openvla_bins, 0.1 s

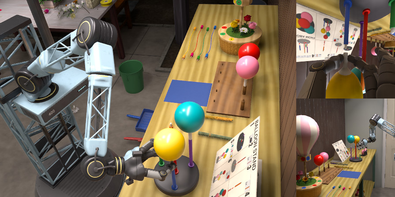R 79 236 1072, 94 2 33, -25 -62 75, 6, tips 0 -16 174, 30 95 176, 0 13 177, -30 94 176. Base. Camera 1890, -12 -75 -66

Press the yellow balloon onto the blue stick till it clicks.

128 130 130 128 128 128 0 128 128 128 128 128 128 128 128 128 128 128 128 128 128 128
